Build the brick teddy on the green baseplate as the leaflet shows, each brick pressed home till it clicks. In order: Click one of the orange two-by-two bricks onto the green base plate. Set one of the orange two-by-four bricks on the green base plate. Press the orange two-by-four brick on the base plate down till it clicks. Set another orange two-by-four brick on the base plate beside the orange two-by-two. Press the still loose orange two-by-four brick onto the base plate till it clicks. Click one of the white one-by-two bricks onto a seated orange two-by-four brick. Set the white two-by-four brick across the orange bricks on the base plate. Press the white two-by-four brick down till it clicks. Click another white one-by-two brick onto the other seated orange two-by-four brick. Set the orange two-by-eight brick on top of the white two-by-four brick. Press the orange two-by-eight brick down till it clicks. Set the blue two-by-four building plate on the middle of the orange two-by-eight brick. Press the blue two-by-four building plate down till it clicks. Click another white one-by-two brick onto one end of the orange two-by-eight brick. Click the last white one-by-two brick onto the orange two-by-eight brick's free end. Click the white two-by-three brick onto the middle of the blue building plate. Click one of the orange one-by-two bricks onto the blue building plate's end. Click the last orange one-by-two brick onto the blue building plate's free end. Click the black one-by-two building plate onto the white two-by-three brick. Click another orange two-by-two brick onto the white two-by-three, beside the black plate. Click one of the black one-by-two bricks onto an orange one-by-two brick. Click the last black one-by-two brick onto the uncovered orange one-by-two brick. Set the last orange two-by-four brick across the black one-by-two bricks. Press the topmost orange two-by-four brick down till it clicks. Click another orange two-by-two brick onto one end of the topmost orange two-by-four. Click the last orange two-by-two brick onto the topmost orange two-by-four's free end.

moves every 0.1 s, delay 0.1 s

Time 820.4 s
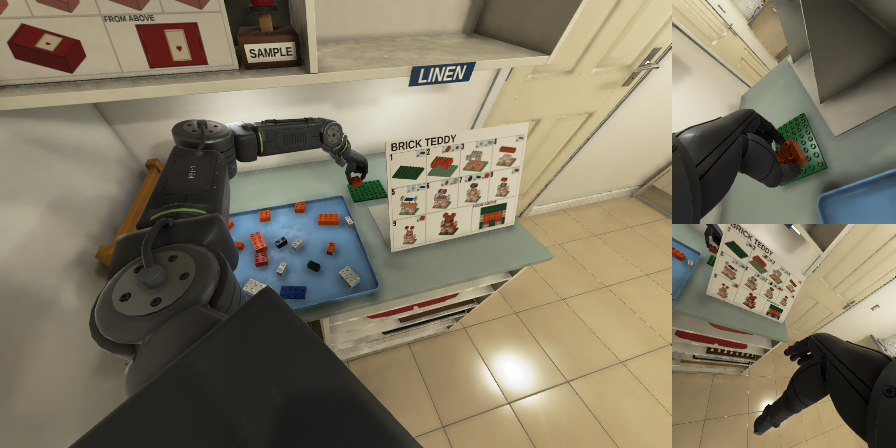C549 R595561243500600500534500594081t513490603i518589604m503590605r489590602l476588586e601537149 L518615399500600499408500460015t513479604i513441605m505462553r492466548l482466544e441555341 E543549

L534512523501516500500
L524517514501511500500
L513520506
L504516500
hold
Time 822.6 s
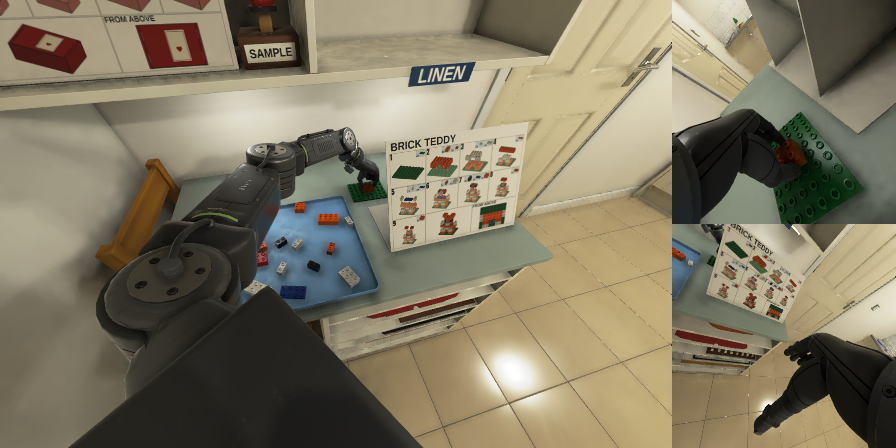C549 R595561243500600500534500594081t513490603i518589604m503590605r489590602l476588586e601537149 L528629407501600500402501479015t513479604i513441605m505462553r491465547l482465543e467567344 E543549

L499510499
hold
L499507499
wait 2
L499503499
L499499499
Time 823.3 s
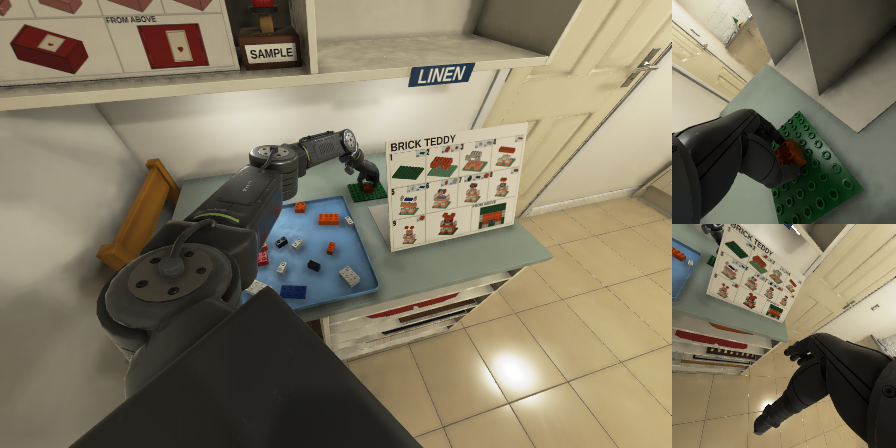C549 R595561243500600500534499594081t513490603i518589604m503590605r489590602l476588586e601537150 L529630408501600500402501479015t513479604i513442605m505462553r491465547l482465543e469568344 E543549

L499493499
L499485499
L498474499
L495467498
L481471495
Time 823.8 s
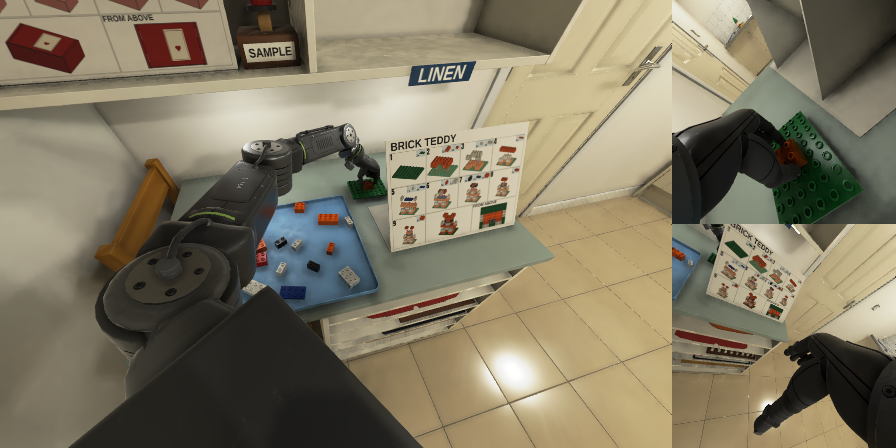C549 R595561243500600500534500594081t513490603i518589604m503590605r489590602l476588586e600537149 L528624407500600500402500479015t513479604i513442605m505462553r491465547l482465543e466566344 E543549

L466480492e458485499
L453490488
L448495484
L450498476
L456499467
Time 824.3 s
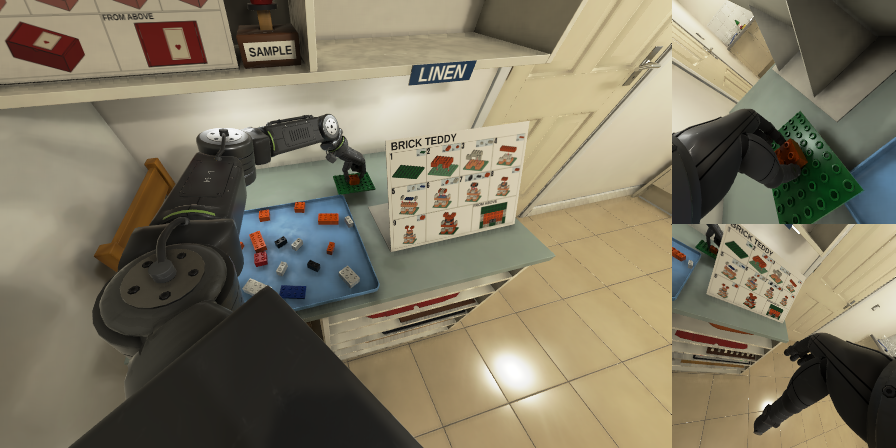C549 R595560243500600500534500594081t513490603i518589604m503590605r489590602l476588586e601537149 L513617403500600500402500479015t513479604i513442605m505462553r491465547l482465543e448560343 E543549

L467500457
L478500450
L492499445
L502499444
L509499443
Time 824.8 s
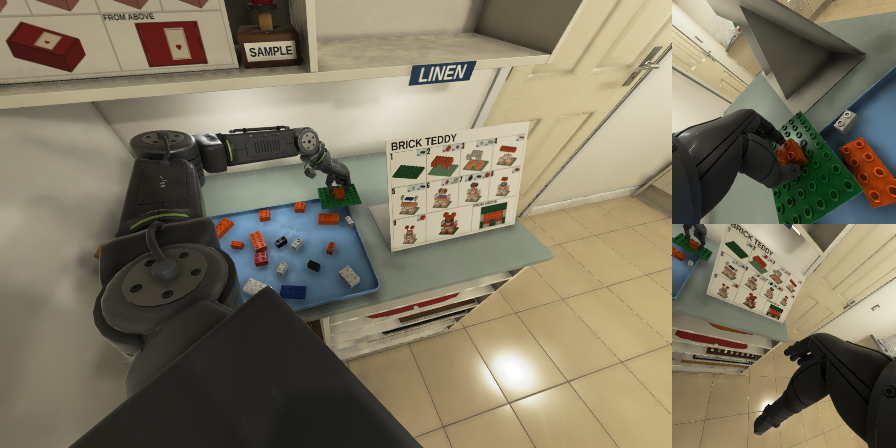C549 R595560243500600500534500594081t513490603i518589604m503590605r489590602l476588586e601536149 L503617385500600501402500479015t513479604i513442605m505462553r491465547l482465543e427557335 E543549

L512500443
L513500443
L514500444
L514499444
L514499444
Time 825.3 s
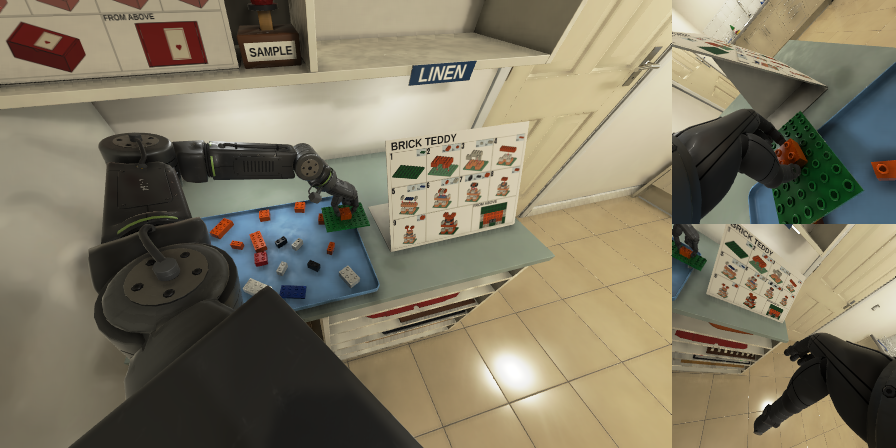C549 R595560243500600500534500594081t513490603i518589604m503590605r489590602l476588586e601536149 L507617361500600500402500479015t513479604i513442605m505462553r491465547l482465543e419555330 E543549

L514499444
L513499444
L515499445
L517499446e512502509
L523500449
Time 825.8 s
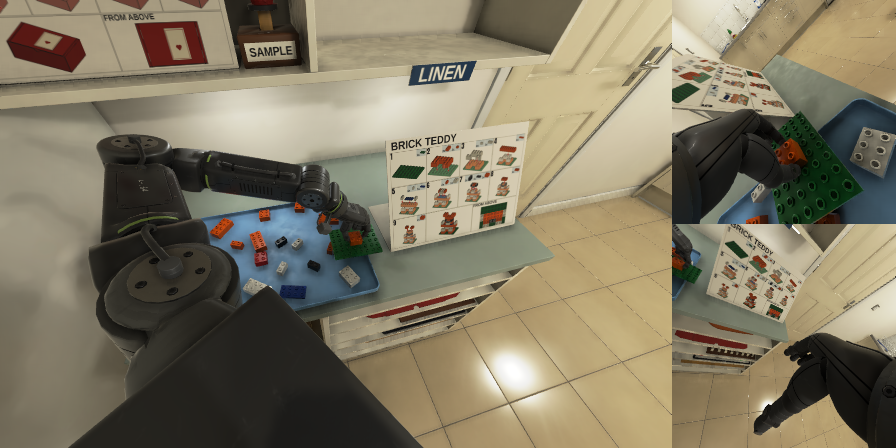C549 R595560243500600500534500594081t513490603i518589604m503590605r489590602l476588586e601536149 L514617338500600500402500479015t513479604i513442605m505462553r491465547l482465543e418556329 E543549

L530499454
L540500465
L547499476
L552500490
L553501500e558509519
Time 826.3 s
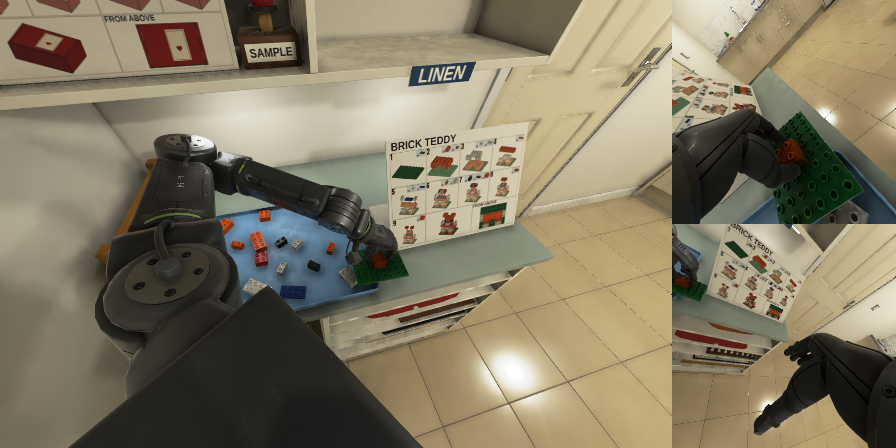C549 R595561243500600500534500594081t513490603i518589604m503590605r489590602l476588586e601537149 L529618323500600500402500479015t513479604i513442605m505462553r491465547l482465543e432560338 E543549

L548507505e550508514
L539515506e541508509
L524523505
L511526503
L502524501
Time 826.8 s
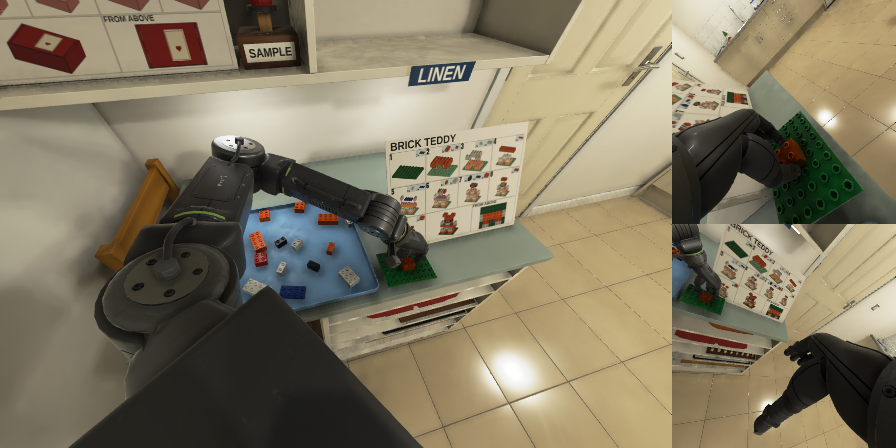C549 R595561243500600500534500594081t513490603i518589604m503590605r489590602l476588586e600537149 L546623324500600499402500479015t513479604i513442605m505462553r491465547l482465543e452564343 E543549

L499517500
L499510500
hold
hold
hold
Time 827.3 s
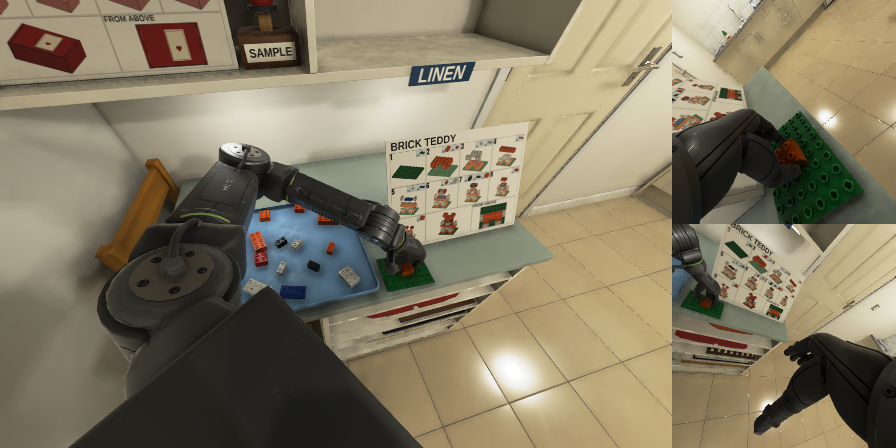C549 R595561243500600500534500594081t513490603i518589604m503590605r489590602l476588586e601537149 L546629325500600500402500479015t513479604i513442605m505462553r491465547l482465543e453567343 E543549

Lt502483495i502516495
L499499500t499500500i500501500
Lt500501500i500499500
Lt500501500i500499500
L499496499t500501500i500499500
L499491499t500502500i500498500
L499482500t500509500i500491500m500501504r500500502l500500501
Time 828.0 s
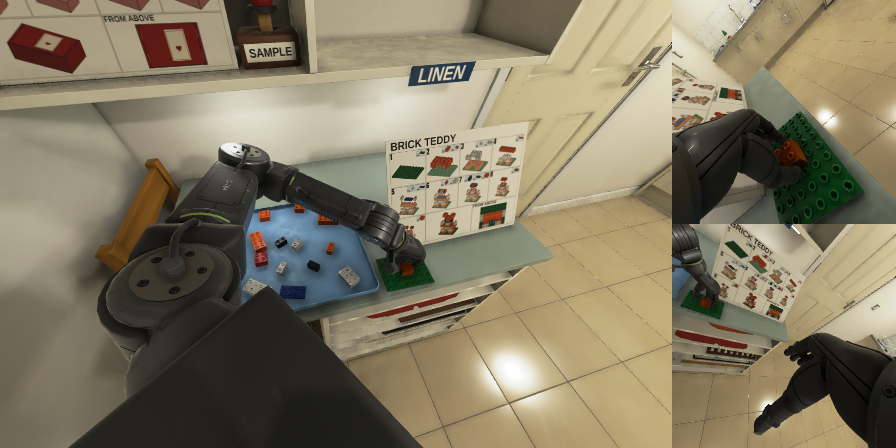C549 R595561243500600500534500594081t513490603i518589604m503590605r489590602l476588586e600537149 L546629325500600500402500479019t513482604i513439605m505462553r491465547l482465543e453567343 E543549

L498473501500501500500t500513500i500486500m500501506r500501503l500502505
L488467505500502500500t500516500i500483500m500501506r500501506l500501503
L472466512500503500500t500515500i500486500m500500505
L456473520500504500500t500509500i500493500m500500504l501501502
L446483526500505500500i500498500r500500502l501501503
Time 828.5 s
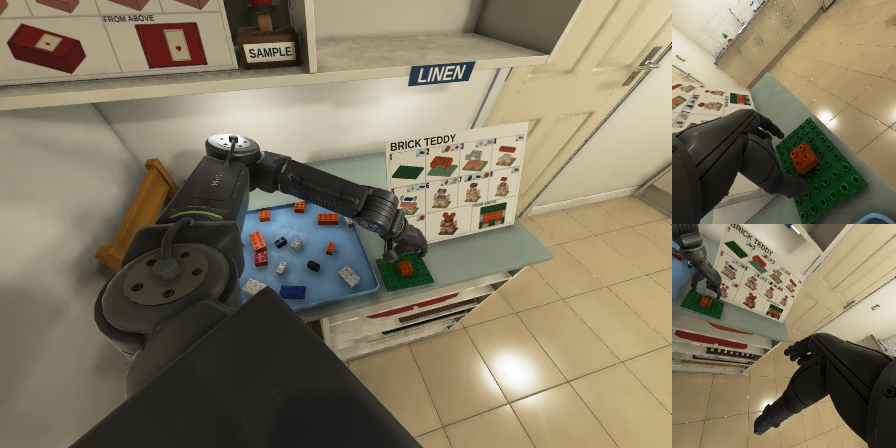C549 R595561243500600500534500594081t513490603i518589604m503590605r489590602l476588586e600537149 L543618326500600500402500481046t513500605i512420605m505464560r491466552l481466546e448562343 E543549

L443493533500506500500r500500502
L446498540500507500500
L449500545500506501500r500500501l500500501
L452499548500506501500
L453499549500506500500
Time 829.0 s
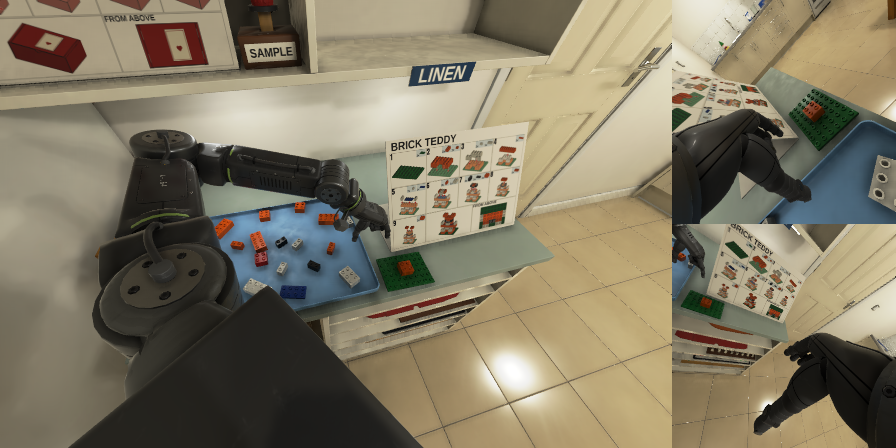C549 R595561243500600500534500594081t513490603i518589604m503590605r489590602l476588586e601537149 L521614340500600500401500489051t513504604i512418605m505464562r491466555l482467549e425556334 E543549

L453500549500507500500
L453500548500506500500
L453501548500506500500
L460504541
L471510529501503500500
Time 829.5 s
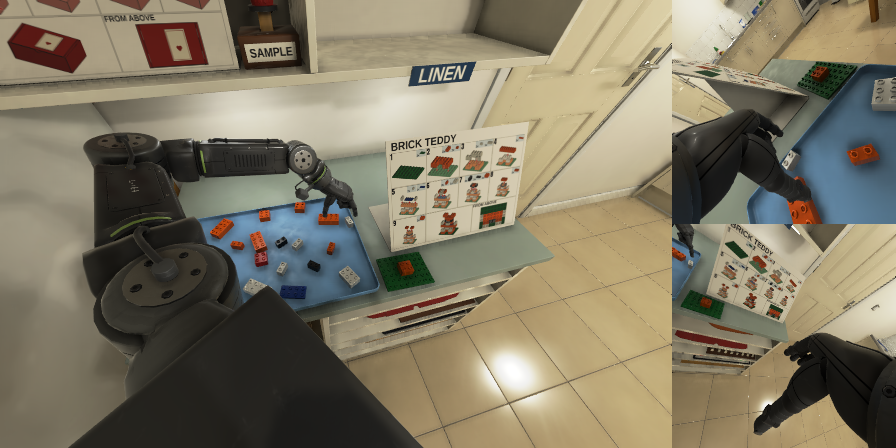C549 R595561243500600500534500594081t513490603i518589604m503590605r489590602l476588586e601537149 L501614361500600499400500498051t512504604i512418605m505464562r491466555l482467550e416554327 E543549

L484512516
hold
hold
hold
hold
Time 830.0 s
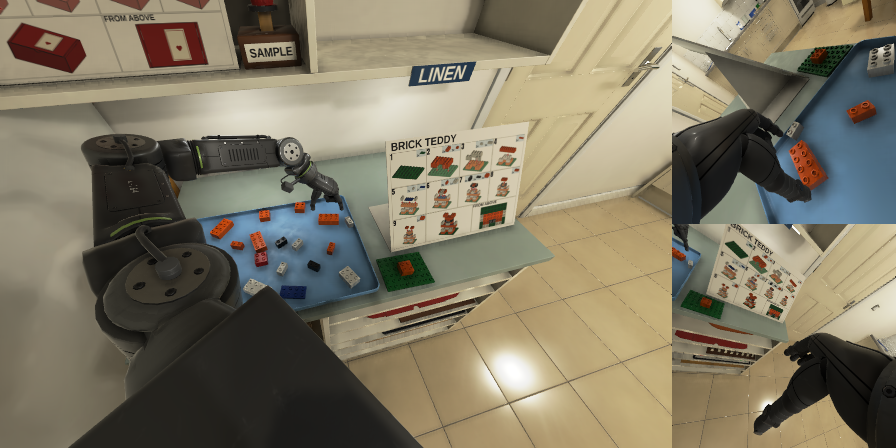C549 R595561243500600500534500594081t513490603i518589604m503590605r489590602l476588586e601537149 L494618369500600500400500500051t512504604i512418605m505464562r491466555l482467550e415554327 E543549

L500505499
L499516499
L499525499
L499529499
L499524499
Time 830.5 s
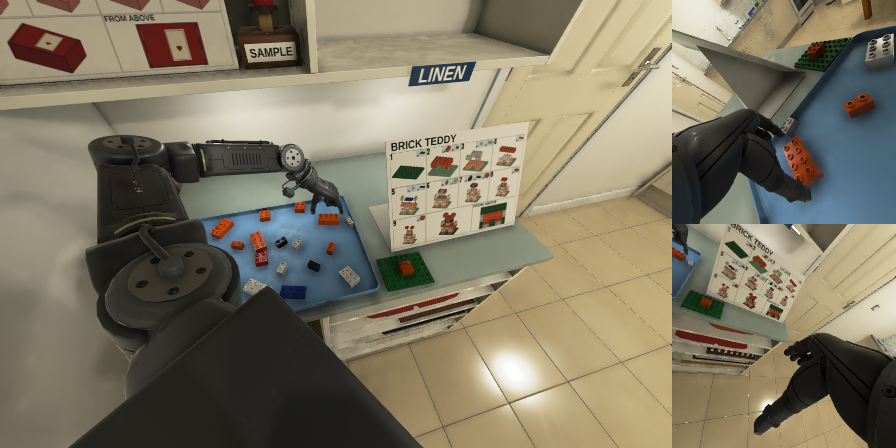C549 R595561243500600500534500594081t513490603i518589604m503590605r489590602l476588586e601537149 L494624369500600500400500500051t512504604i512418605m505464562r491466555l482467550e416555328 E543549

hold
L500505499
hold
hold
hold
L499500499t500497500i500502500
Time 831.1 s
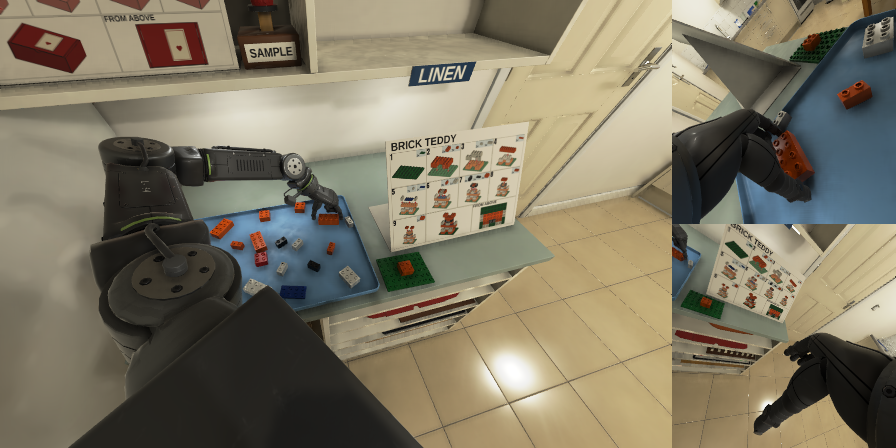C549 R595561243500600500534500594081t513490603i518589604m503590605r489590602l476588586e601537149 L494629369500600500400500500051t512504604i512418605m505464562r491466555l482467550e417556329 E543549

Lt500495500i500505500
L499501499t500495500
Lt500495500i500504500
Lt500495500i500504500
L500498500i500504500
L500492500t500496500i500504500
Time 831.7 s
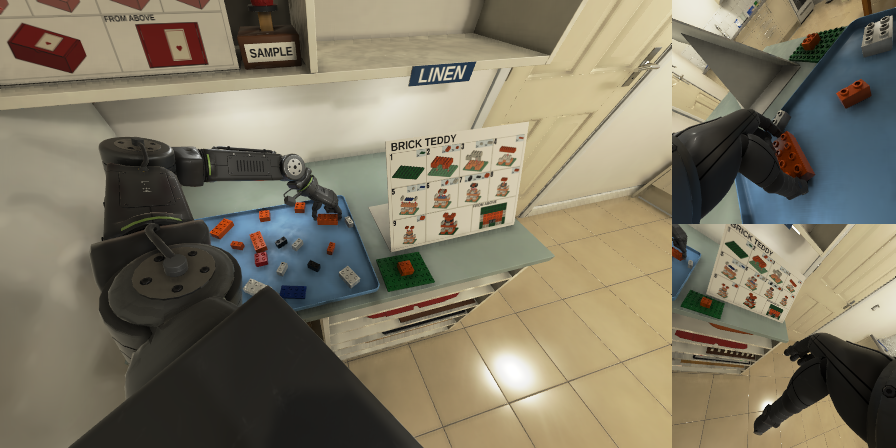C549 R595561243500600500534500594081t513490603i518589604m503590605r489590602l476588586e601537149 L493629369500600500400500500041t513497604i512424605m505464562r491466555l482467550e417556329 E543549

L500486499t501487500i501513500m500500498r500500498l500499499
L500478498t501478499i501521499m500500497l501500498
L502472496t501477498i502523498r500500497l501500498
L509470490t501475498i502524498m500500497l501500498
L517473482r500500498l501500498
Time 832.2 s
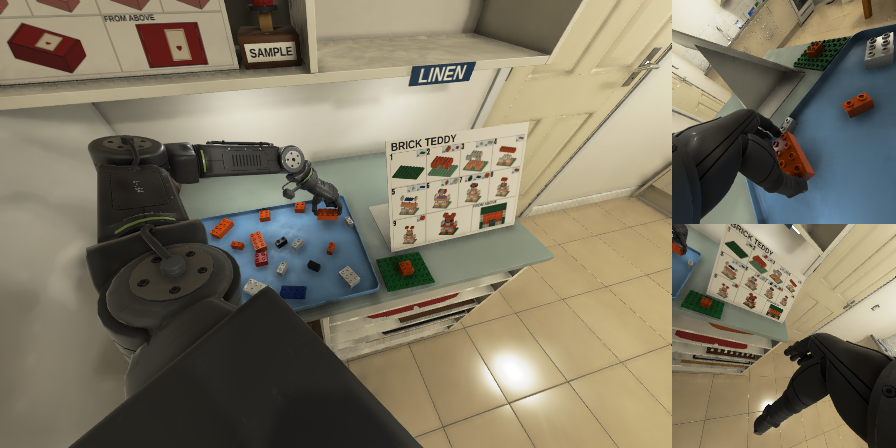C549 R595561243500600500534500594081t513490603i518589604m503590605r489590602l476588586e601537149 L494622369500600500400500500039t513496605i513425605m505464559r492466553l482467548e416555327 E543549

L524479474t501476497m500500497r500500498l500500498
L529485469500499500500t502476497r500500498l500500498
L531491466499493500500
L532495465499485500500m500500498r500500498l500499498
L532498464499477500500
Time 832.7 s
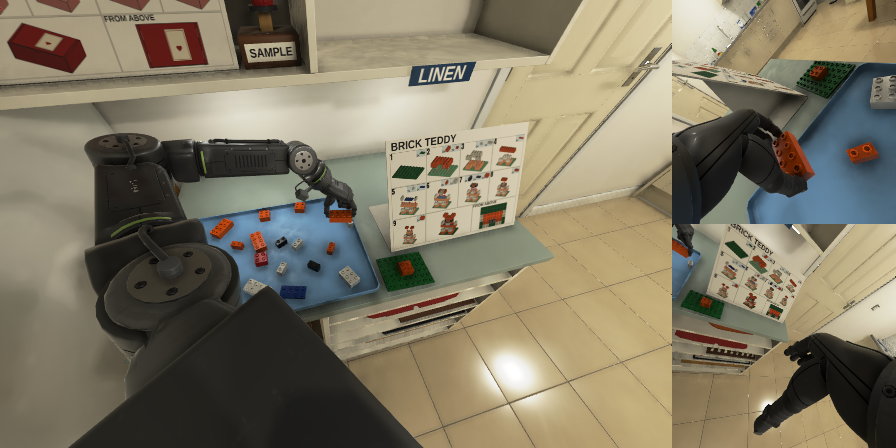C549 R595561243500600500534500594081t513490603i518589604m503590605r489590602l476588586e601537149 L505615358500600500400500496039t513495605i513425605m505464556r492466550l482467545e416554328 E543549

L532499464500472500500
L532499464500468500500m500499498r500499499l500499499
L532499465500465499500
L533498466501462499500e539512523
L533498468501462498500e549512526
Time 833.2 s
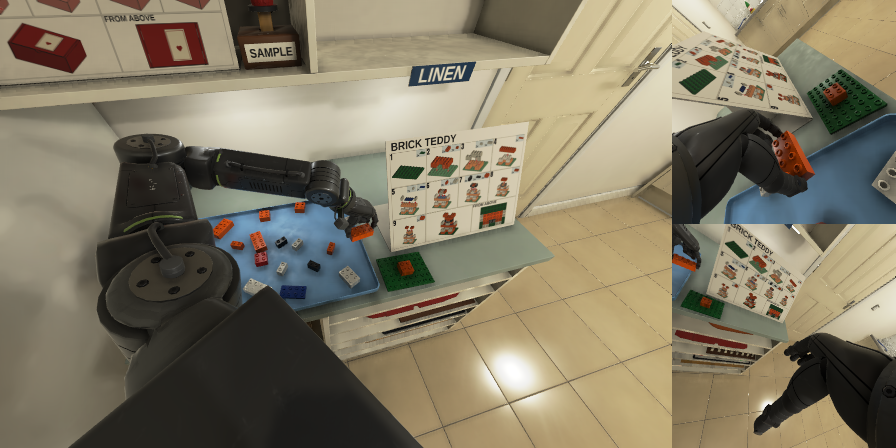C549 R595561243500600500534500594081t513490603i518589604m503590605r489590602l476588586e601537149 L518615343498600499410498456039t513495605i513425605m505463553r492465548l482465543e422557332 E543549

L529497474501466498500r500499499e551514523
L524498480501472498500e550513518
L521499483500477499500e547504516
L521500483499479500500e556475518
Re500499501 L526500484499476500500e577442516
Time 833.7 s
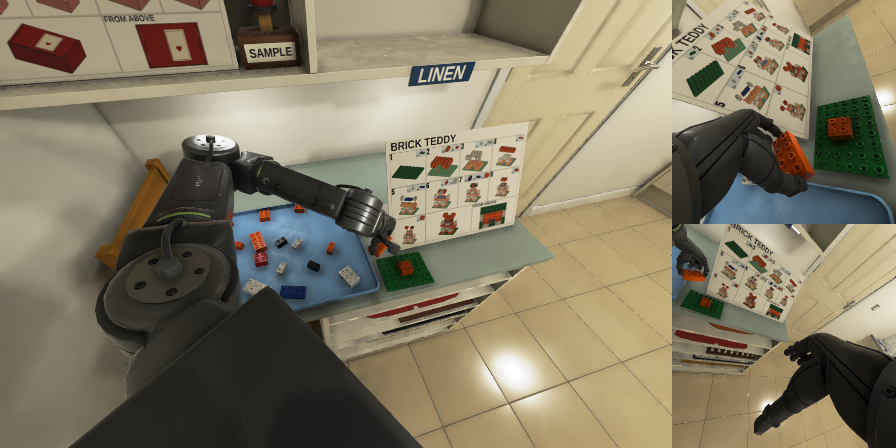C549 R595561243500600500534500594081t513490603i518589604m503590605r489590602l476588586e601537149 L529614333501600500438500422039t513495605i513425605m505463553r492465547l482465543e441562341 E543549

L530499486500472501500e595421507
L533498488501467501500e604420492
L536498489502464501500e604433476
L538499487502463500500e597452466
L539502486501465500500e586471461
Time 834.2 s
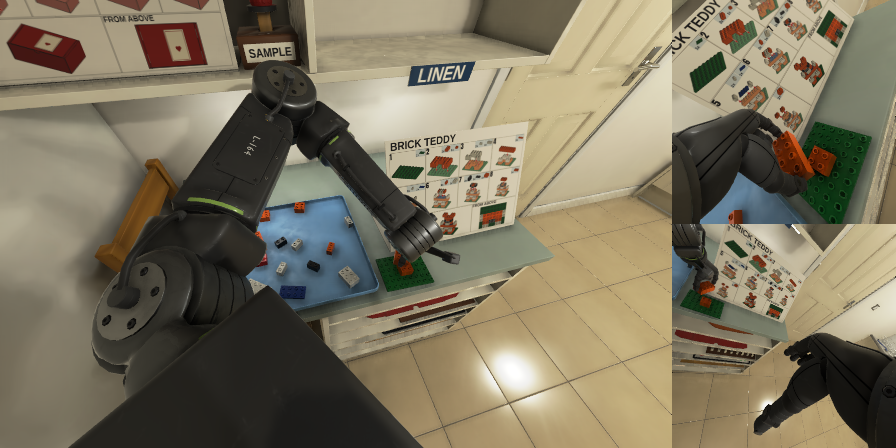C549 R595561243500600500534500594081t513490603i518589604m503590605r489590602l476588586e600536149 L543615327500600500477500403039t513495605i513425605m505463553r492465547l482465543e478536342 E543549

L534507486500468500500e571485462
L526512488500472500500e556493466
L515516492500479500500e540497473
L507515496e526499481
L501511499e513500490
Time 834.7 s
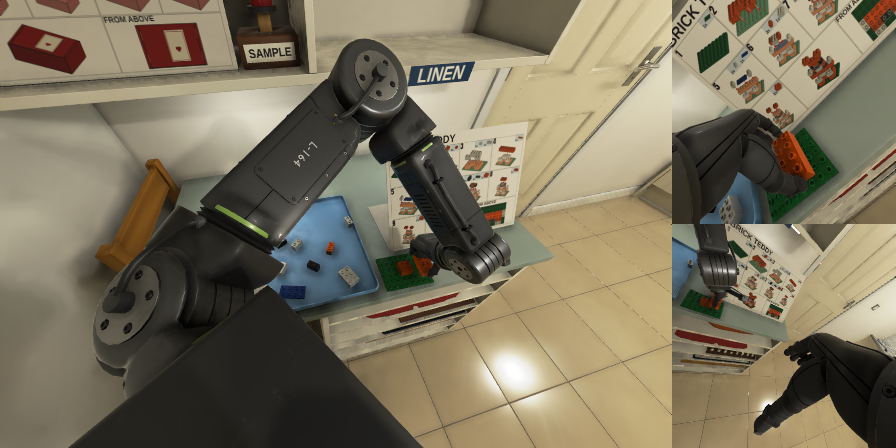C549 R595561243500600500534500594081t513490603i518589604m503590605r489590602l476588586e600537149 L555619322500600500518501402039t513495605i513425605m505463553r492465547l482465543e507527328 E543549

L499506500e505500496
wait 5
L498499500
hold
L498499500
L498499500
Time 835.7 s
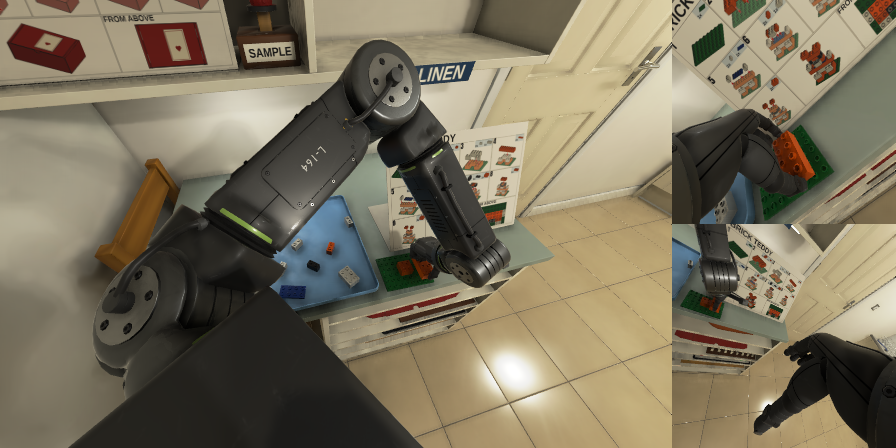C549 R595561243500600500534500594081t513490603i518589604m503590605r489590602l476588586e600537149 L555621322500600500520500402039t513495605i513425605m505463553r492465547l482465543e510527325 E543549

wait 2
L499505500500499500500
L499510500
L498514500
L498513500500499499500
L498511500
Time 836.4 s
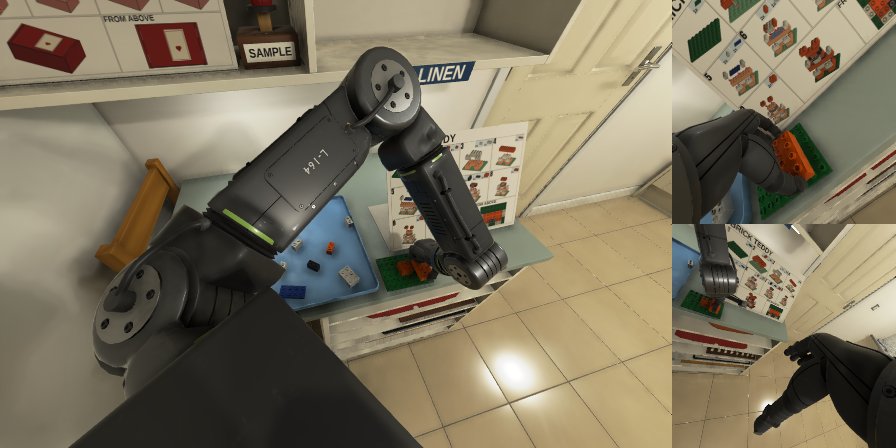C549 R595561243500600500534500594081t513490603i518589604m503590605r489590602l476588586e600537149 L555624322500600500521500402039t513495605i513425605m505463553r492465547l482465543e511529325 E543549

L498508500
L498506500
L498505500
hold
hold
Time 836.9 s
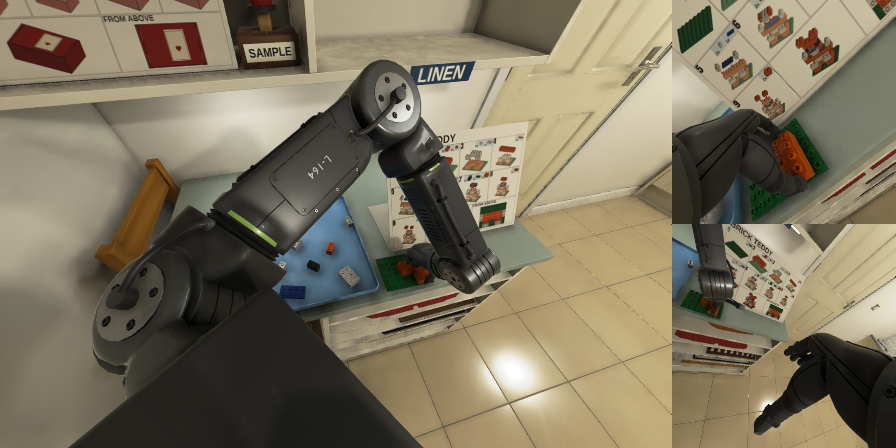C549 R595561243500600500534500594081t513490603i518589604m503590605r489590602l476588586e600537149 L554627323500600500521500402039t513495605i513425605m505463553r492465547l482465543e512532326 E543549

hold
Lt501488500i501513500
L498500500t499500500i500501500
Lt500501500i500499500
L499498499t500501500i500499500
L499493499t500501500i500498500
L499488499t500502500i500498500
L499485498t500505500i500496500m500501504r500500502l500500501
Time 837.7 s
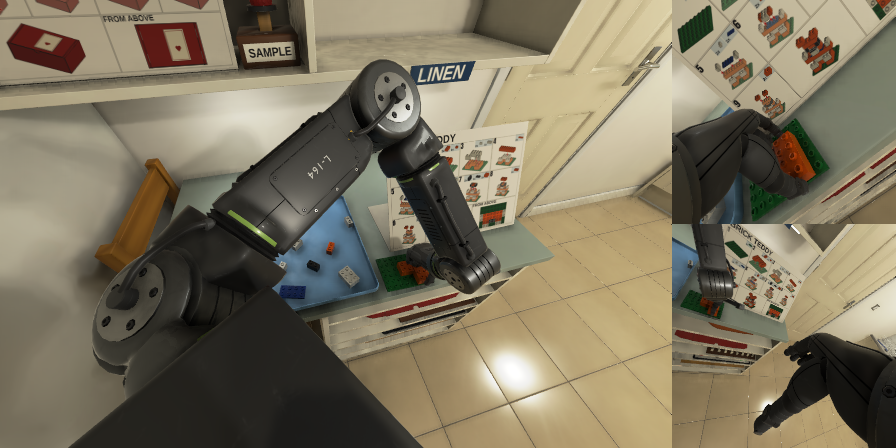C549 R595561243500600500534500594081t513490603i518589604m503590605r489590602l476588586e600537149 L554627322500600500521500402044t513498604i513422605m505463553r492465547l482465543e512532326 E543549

L500485495t500504500i500497500m500501506r500501503l500502505
L502490485m500501506r500503504l500501503e506492492
L504495475m500500505r500501505e513495487
L505499472l500500501e517498484
L504502477m500499502r500499503e516499485
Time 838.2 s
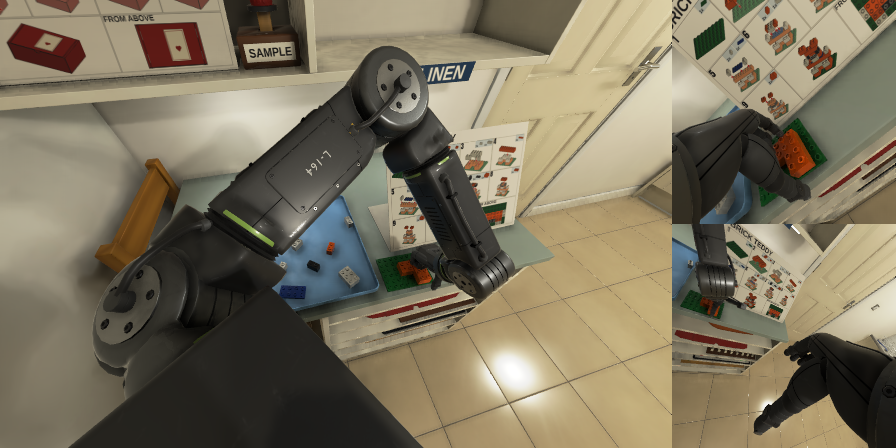C549 R595561243500600500534500594081t513490603i518589604m503590605r489590602l476588586e600537149 L556622317501600500521500402049t513503604i513419605m505464560r492467553l482466546e513528324 E543549

L501506486r500500502e513499487
L499509494m500500501l500500501e510500490
L499511498e507503494
L499510499l501501503
L499510499
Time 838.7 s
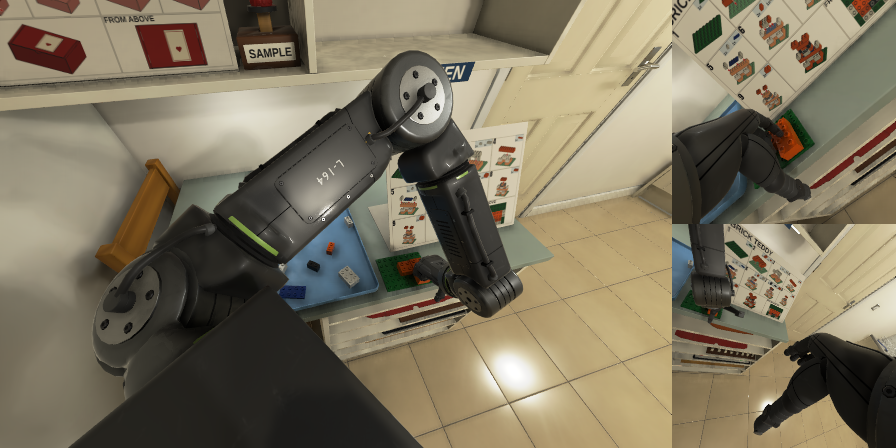C549 R595561243500600500534500594081t513490603i518589604m503590605r489590602l476588586e600537149 L557625312501600501521501402049t513502604i513418605m505464562r492466555l481467548e518528319 E543549

L499513499
L499515500i500504501
L498516500
L498516501i501507502
Li501509502
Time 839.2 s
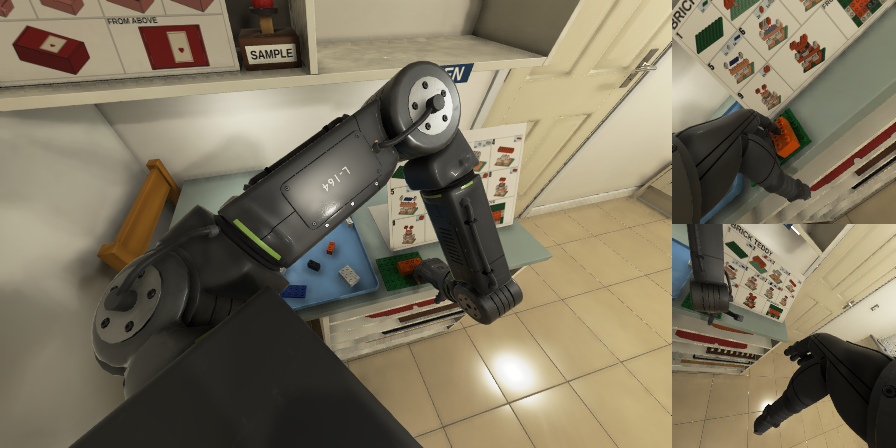C549 R595561244500600501534499594081t513490603i518589604m503590605r489590602l476588586e601536151 L557627313500600504521504402052t513502604i512413604m505464562r492466555l482468550e520530318 E543549

Li501510503
L497513503494500500500i502512503
Li502513503
Li502513503
L497510504i502514503
L497506505i502515502
L497502506i502515502
